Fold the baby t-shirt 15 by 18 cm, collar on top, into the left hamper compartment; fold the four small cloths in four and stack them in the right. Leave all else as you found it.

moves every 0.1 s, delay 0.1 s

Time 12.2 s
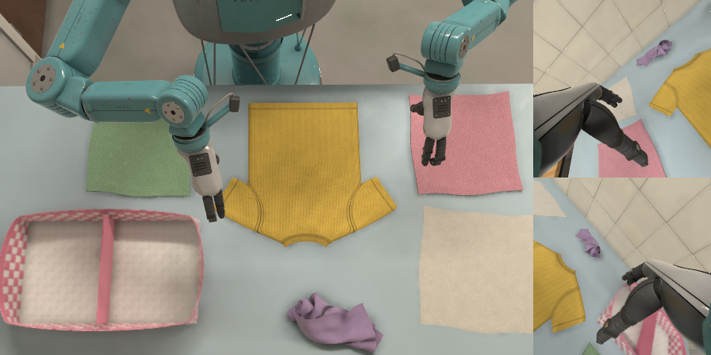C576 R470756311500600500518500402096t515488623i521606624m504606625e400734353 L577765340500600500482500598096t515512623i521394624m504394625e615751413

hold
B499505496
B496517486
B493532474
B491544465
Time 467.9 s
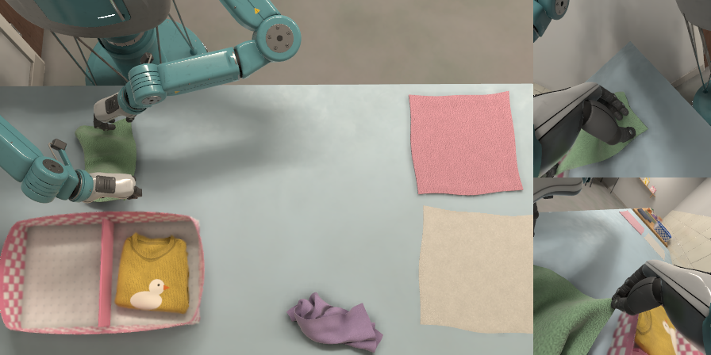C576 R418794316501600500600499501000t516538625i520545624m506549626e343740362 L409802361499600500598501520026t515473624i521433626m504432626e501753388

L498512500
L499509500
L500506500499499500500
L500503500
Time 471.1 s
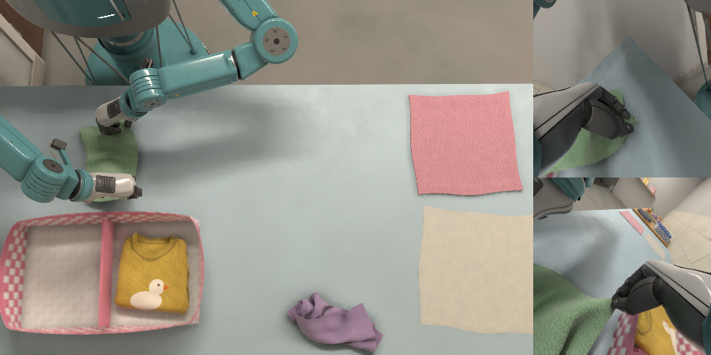C576 R418794316501600500600499501000t516538625i520545624m506549626e343740362 L408808361499600499598501521005t514463625i521444625m504444626e500756389

Lt501492499i500506500m500506499
Lt501494499i500506499m500502499
Lt500496498i500508498
Lt501484494i499510496m501506497
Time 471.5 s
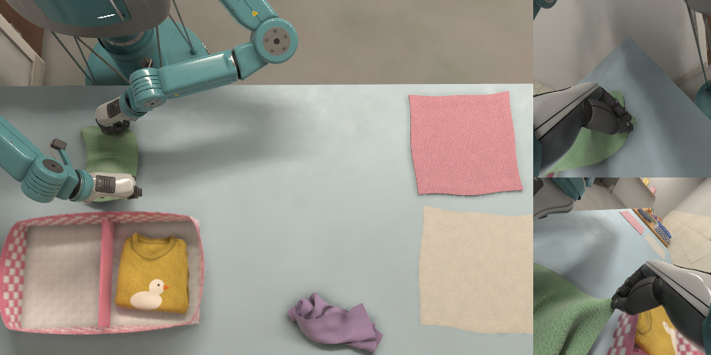C576 R418794316501600500600499501000t516538625i520545624m506549626e343740362 L408808361499600499598501521001t515462626i521447626m504446626e500756389

Lt503473489i498517493m501510496
L500502500t504464483i497522489m501513494
hold
L500502500i498519490
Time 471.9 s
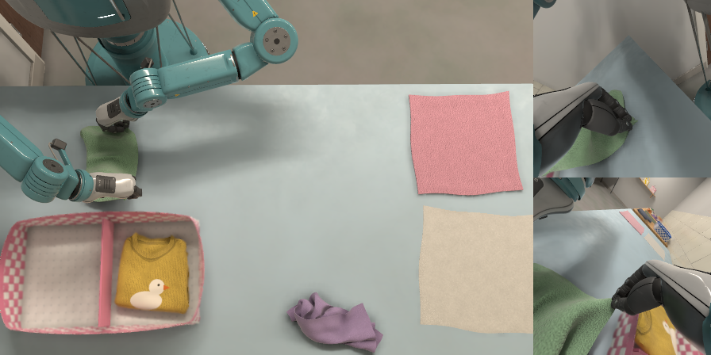C576 R418794316501600500600499501000t516538625i520545624m506549626e343740362 L408808361499600499598501522000t514453623i521452625m505452624e500756389

hold
hold
L500502500
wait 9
L501501500t505479489i498514492m500506496
L501499500501500501500t503497497i499499499m499494500
L500497500t502517502i500486501m499482503
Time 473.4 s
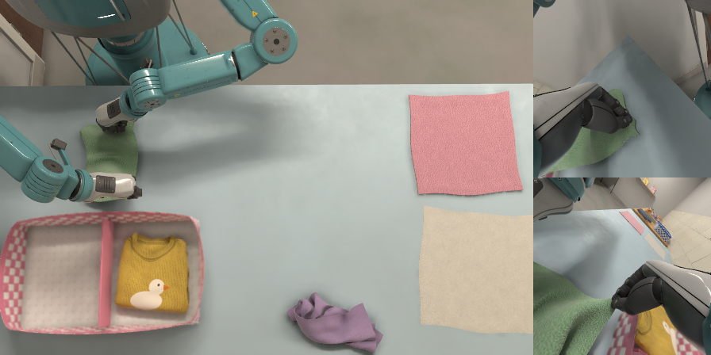C576 R418794316501600500600499501000t516538625i520545624m506549626e343740362 L408808361499600499598501522000t513452622i521450625m505450624e500756389

L500496500t503521503i500483501m500485501
L500495500500501501500t502522503i500484500m500490500
L501496499500502501500t500513501i500489500m500492499
L501496498500502501500i500495500
